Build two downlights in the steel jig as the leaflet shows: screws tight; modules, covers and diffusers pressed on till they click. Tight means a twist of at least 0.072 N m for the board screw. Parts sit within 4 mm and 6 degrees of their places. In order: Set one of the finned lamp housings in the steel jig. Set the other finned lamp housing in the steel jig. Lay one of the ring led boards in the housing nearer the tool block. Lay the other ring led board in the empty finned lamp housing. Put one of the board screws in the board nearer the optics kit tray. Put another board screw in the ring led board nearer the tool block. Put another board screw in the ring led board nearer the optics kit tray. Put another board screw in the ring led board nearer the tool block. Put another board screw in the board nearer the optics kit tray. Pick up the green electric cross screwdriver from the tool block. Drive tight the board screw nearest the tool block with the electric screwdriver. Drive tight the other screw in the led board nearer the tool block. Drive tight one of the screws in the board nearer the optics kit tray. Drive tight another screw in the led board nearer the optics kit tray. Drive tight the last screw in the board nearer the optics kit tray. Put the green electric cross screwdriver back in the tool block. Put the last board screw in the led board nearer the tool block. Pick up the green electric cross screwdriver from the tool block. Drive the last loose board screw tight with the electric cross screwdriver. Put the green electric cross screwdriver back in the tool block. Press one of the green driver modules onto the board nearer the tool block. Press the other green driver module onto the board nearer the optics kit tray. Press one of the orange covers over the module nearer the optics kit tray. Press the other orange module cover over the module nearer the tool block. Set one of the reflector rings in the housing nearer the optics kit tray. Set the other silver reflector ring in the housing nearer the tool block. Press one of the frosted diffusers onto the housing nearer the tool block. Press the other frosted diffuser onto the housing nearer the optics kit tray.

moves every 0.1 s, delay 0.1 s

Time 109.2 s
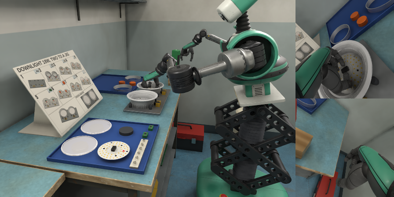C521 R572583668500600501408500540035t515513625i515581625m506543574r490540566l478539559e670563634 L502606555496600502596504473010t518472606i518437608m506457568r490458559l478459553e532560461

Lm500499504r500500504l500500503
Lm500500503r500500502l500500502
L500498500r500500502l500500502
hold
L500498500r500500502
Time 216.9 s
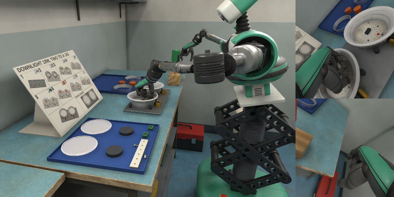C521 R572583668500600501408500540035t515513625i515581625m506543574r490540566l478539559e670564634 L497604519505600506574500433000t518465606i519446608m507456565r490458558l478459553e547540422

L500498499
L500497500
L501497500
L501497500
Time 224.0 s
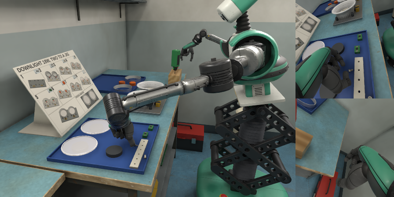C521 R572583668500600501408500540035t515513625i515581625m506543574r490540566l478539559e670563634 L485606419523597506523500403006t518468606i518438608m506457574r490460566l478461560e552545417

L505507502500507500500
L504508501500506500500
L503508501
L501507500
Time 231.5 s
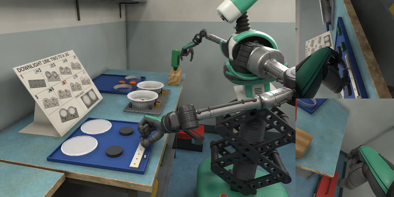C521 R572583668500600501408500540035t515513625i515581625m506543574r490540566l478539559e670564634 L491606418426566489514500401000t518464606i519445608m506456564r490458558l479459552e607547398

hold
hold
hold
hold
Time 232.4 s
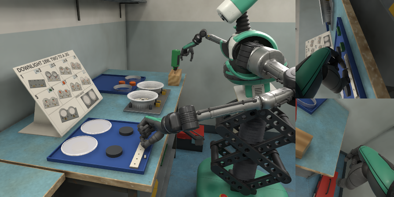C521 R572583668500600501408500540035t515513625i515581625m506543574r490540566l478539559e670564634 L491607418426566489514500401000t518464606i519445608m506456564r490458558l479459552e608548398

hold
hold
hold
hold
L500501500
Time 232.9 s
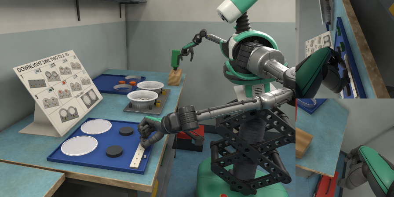C521 R572583668500600501408500540035t515513625i515581625m506543574r490540566l478539559e670564634 L491607418426566489514500401000t518464606i519445608m506456564r490458558l479459552e607548398

hold
hold
hold
Lt499498499i500502500
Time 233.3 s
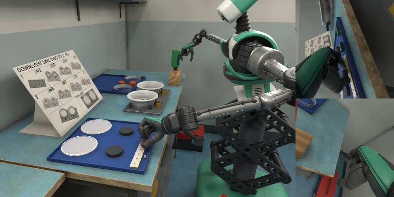C521 R572583668500600501408500540035t515513625i515581625m506543574r490540566l478539559e670564634 L491607418426566489514500401000t518464606i519445608m506456564r490458558l479459552e607548398

Lt500500501i500501500
Lt500501500i500499500
Lt501502500i500498500
Lt500503500i499497500
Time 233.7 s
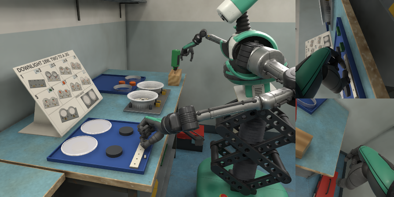C521 R572583668500600501408500540035t515513625i515581625m506543574r490540566l478539559e670564634 L491607418426566489514500401000t518465607i519445608m506456564r490458558l479459552e607548398

Lt500503500i499497500
L500500500t500503500i500496500m500500501r500500501l500500501
Lt500501500i500496500m500501505r500500502l500501502
Lm500500506r500503504l501503503
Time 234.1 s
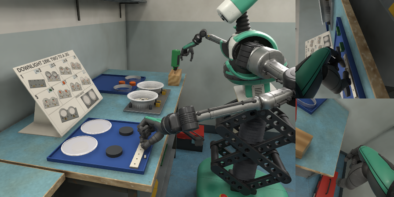C521 R572583668500600501408500540035t515513625i515581625m506543574r490540566l478539559e670564634 L491607418426566489514500401005t518468606i518440608m506456565r490458558l479459553e607548398

Lm500500506r500503504l501503503
Lm500500505r500502504l501502503
Ll500500502
hold
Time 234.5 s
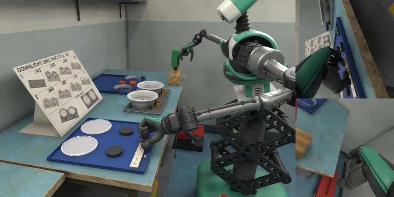C521 R572583668500600501408500540035t515513625i515581625m506543574r490540566l478539559e670564634 L491607418426566489514500401005t518468606i518438608m506456572r491461562l479462556e607548398

Lm500500501r500500502l500500501
L500499500r500499501l500500501
Lr500499501
L500498500r500499501l500499501
L500496500
L501494500l500499501
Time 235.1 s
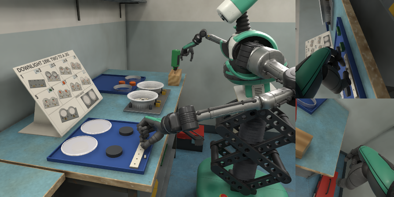C521 R572583668500600501408500540035t515513625i515581625m506543574r490540566l478539559e670564634 L491607418426566489514500401005t518468606i518438608m506457574r491460565l479462558e607548398

L501492500
L500490500
L500490500
L500492500
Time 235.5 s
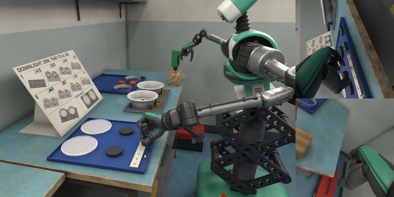C521 R572583668500600501408500540035t515513625i515581625m506543574r490540566l478539559e670564634 L491604418426566489514500401005t518468606i518438608m506457574r491460566l479461559e608547398

hold
hold
hold
L500495500501499497500
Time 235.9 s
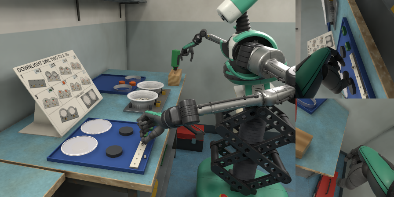C521 R572583668500600501408500540035t515513625i515581625m506543574r490540566l478539559e670564634 L491602418426566489514500401005t518468606i518438608m506457574r491460566l479461559e609546398

L500492500502497493500
L500493500503496489500
L499496500504495486500
L499497500505494484500
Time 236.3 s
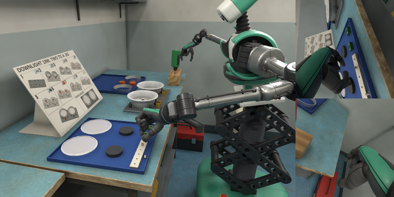C521 R572583668500600501408500540035t515513625i515581625m506543574r490540566l478539559e670564634 L492600418432573489517501401005t518468606i518438608m506457574r491460566l479461559e607544398

L499498500505494483500
L499498499505494483500
L499498500505494484500
L499499500505494484500
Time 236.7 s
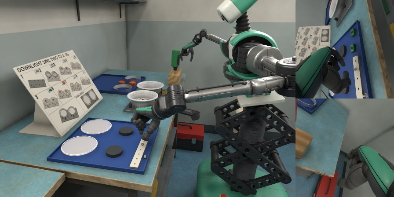C521 R572583668500600501408500540035t515513625i515581625m506543574r490540566l478539559e670564634 L492600418452587490526503403005t518468606i518438608m506457574r491460566l479461559e600541398

L499499500505493483500
L499498499505493483500
L499498499504494484500
L499500500504495484500
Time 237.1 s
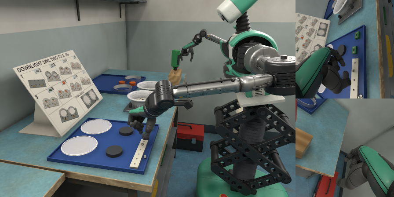C521 R572583668500600501408500540035t515513625i515581625m506543574r490540566l478539559e670564634 L493600418478597494537503407005t518468606i518438608m506457574r491460566l479461559e592540398

L499501500504495485500
L499504499504496488500
L499507499503497492500
L500506500501498496500
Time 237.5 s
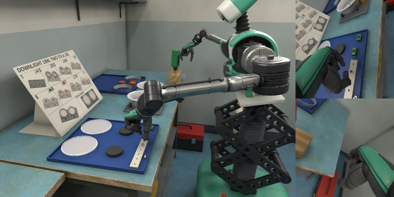C521 R572583668500600501408500540035t515513625i515581625m506543574r490540566l478539559e670564634 L493600418496600499542501409005t518468606i518438608m506457574r491460566l479461559e584541400

hold
hold
hold
L500505499
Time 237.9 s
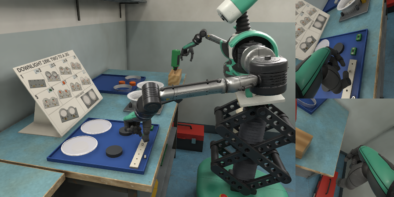C521 R572583668500600501408500540035t515513625i515581625m506543574r490540566l478539559e670564634 L493602418500600500544500410005t518468606i518438608m506457574r491460566l479461559e582541400

L500510499
L500512500
L499511500
L500508500500500500500
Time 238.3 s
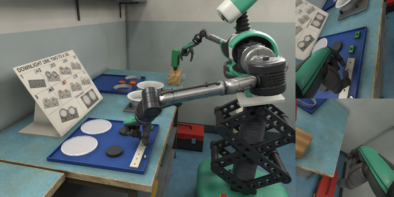C521 R572583668500600501408500540035t515513625i515581625m506543574r490540566l478539559e670564634 L493606418500600500544500410005t518468606i518438608m506457574r491460566l479461559e582541401

L500506500
hold
hold
hold
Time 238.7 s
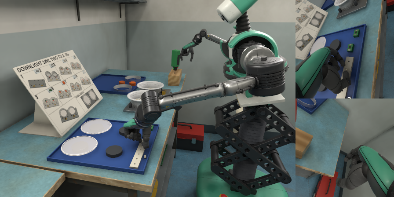C521 R572583668500600501408500540035t515513625i515581625m506543574r490540566l478539559e670564634 L493608418500600500544500410005t518468606i518438608m506457574r491460566l479461559e581541401

hold
L501500501
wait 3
Lt500495500i500505500
hold
Li501506500
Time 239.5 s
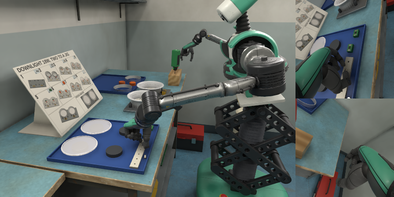C521 R572583668500600501408500540035t515513625i515581625m506543574r490540566l478539559e670564634 L493608418500600500544500410005t518468606i518438608m506457574r491460566l479461559e581541401

Li501506500
Li501506499
Lt500502499i500502499
Lt500498497i500502497m500500497r499500498l500500498
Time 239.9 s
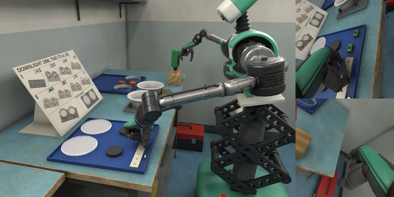C521 R572583668500600501408500540035t515513625i515581625m506543574r490540566l478539559e670564634 L493608418500600500544500410000t518464607i519445609m506457574r491460566l479461559e581541401

Lr500500497l501500497
Lt500496498i500503499m500500497
Lt500497500i500502500m500500497r500500497l501499497
Lm500500497
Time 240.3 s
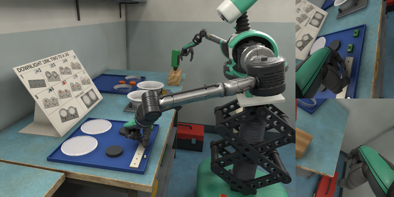C521 R572583668500600501408500540035t515513625i515581625m506543574r490540566l478539559e670564634 L493608418500600500544500410000t518465606i519445607m507456571r490460563l479461557e581541401

Lr499499498
Ll500500499
hold
hold
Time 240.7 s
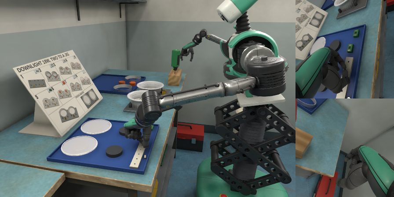C521 R572583668500600501408500540035t515513625i515581625m506543574r490540566l478539559e670564634 L493608418500600500544500410000t517464606i519445608m507456568r490459561l479460555e581541401

L500499500
hold
hold
L500499500
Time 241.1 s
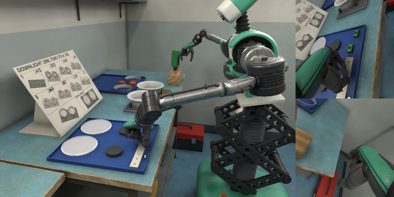C521 R572583668500600501408500540035t515513625i515581625m506543574r490540566l478539559e670564634 L493608418500600500544500410000t517464607i519445608m507456568r490459561l479460555e581541401

L500498500
hold
hold
L500499500
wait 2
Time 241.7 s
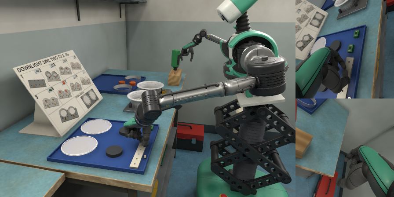C521 R572583668500600501408500540035t515513625i515581625m506543574r490540566l478539559e670564634 L493607418500600500544500410000t517464607i519445608m507456568r490459561l479460555e581541401

hold
L500500500
L500501500
L500502500
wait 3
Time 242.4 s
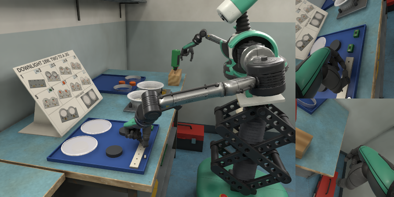C521 R572583668500600501408500540035t515513625i515581625m506543574r490540566l478539559e670564634 L493608418500600500544500410000t517464607i519445608m507456568r490459561l479460555e581541401

Lt500499499i500501499
Lt501500500i500501500
L500500500t500501500i500499500
Lt500502500i500498500
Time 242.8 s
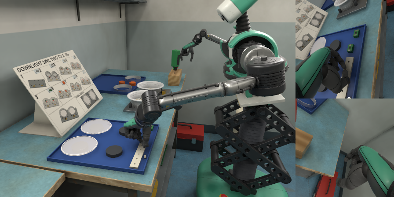C521 R572583668500600501408500540035t515513625i515581625m506543574r490540566l478539559e670564634 L493608418500600500544500410000t517464607i519445608m507456568r490459561l479460555e581541401

Lt500503500i500497500
Lt500503500i499494500m500500502r500500502l500500501
Lt500501500m500501503l500500502
Lm500500505
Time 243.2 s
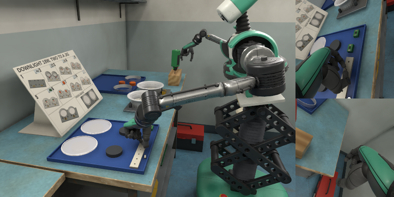C521 R572583668500600501408500540035t515513625i515581625m506543574r490540566l478539559e670564634 L493608418500600500544500410003t518467606i519442608m507456568r490459561l479460555e581541401

Li500499500m500501503r500500502l500500502
Lm500500502r500500502l500500502
Li500501499m500499502r500500502
Lr500500502
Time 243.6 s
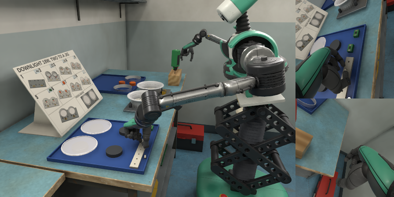C521 R572583668500600501408500540035t515513625i515581625m506543574r490540566l478539559e670564634 L493608418500600500544500410004t518467606i518439608m507457573r490459564l478460558e581541401

Ll501500501
hold
L499500500r500500501
Ll500501501
L500501500
hold
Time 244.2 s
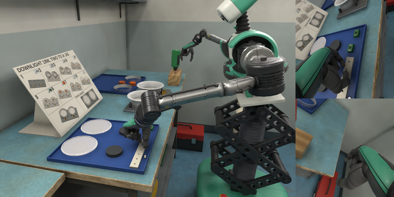C521 R572583668500600501408500540035t515513625i515581625m506543574r490540566l478539559e670564634 L493608418500600500544500410004t518467606i518439608m507456574r490460566l479461559e581541401

hold
hold
hold
Lt500495500i501505500
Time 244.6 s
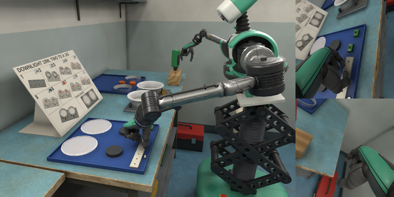C521 R572583668500600501408500540035t515513625i515581625m506543574r490540566l478539559e670564634 L493608418500600500544500410004t518467606i518439608m507456574r490460566l478461560e581541401

hold
hold
Li500505500
Lt500502499i500501499
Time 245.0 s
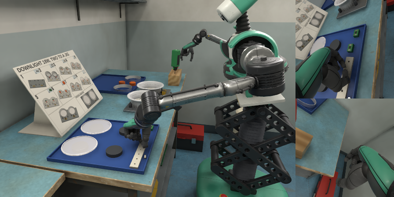C521 R572583668500600501408500540035t515513625i515581625m506543574r490540566l478539559e670564634 L493608418500600500544500410000t518463607i519443608m507456574r490460566l478461560e581541401

Lt500500498i500503498m500500497r500500497l501499498
hold
Lt501497499i501504499m500500497r500500497l501500497
Lt500498500i500502500m500500497r500500497l500500498
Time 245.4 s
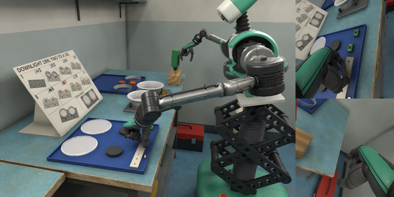C521 R572583668500600501408500540035t515513625i515581625m506543574r490540566l478539559e670564634 L493608418500600500544500410000t517464606i519445607m507456572r490460564l479460558e581541401

Lt500499500m500500497r500500497l500500498
Lm500500497l500499498
Lr500499498
L500500499r500499499
